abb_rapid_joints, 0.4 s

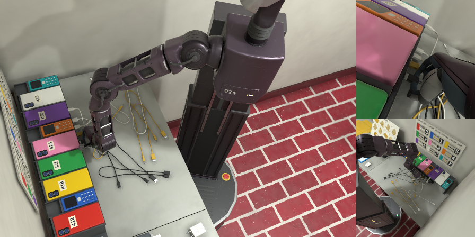R joints 24 61 -99 70 53 -60 -159, 137 -518 20, 8 -31 -95, -91 -41 5, 5, tips 14 26 90, 15 50 92, 5 38 53, -9 36 47, -18 35 43. Torso joints 882. Base. Camera 860 -226 1450, -54 4 -84, -12 98 12
MoveAbsJ [23.7,61.4,-99.1,69.6,53.2,-60.1,-158.7], vmax, fine, tool0;
g_MoveTo 5.4;
Set_thumb [13.5,25.7,90.0];
Set_index [15.0,49.9,92.2];
Set_middle [5.2,37.6,53.0];
Set_ring [-8.8,35.6,47.0];
Set_little [-18.4,35.4,42.8];
Set_torso [881.9];
Set_base [0.0,0.0,0.0];

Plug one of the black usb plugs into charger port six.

MoveAbsJ [24.0,60.8,-98.6,67.0,54.8,-59.7,-160.5], vmax, fine, tool0;
g_MoveTo 0.0;
Set_thumb [17.5,44.8,80.0];
Set_index [19.0,31.0,79.2];
Set_ring [-9.0,35.8,46.9];
Set_little [-18.0,35.4,42.6];
Set_base [0.1,-0.1,0.0];
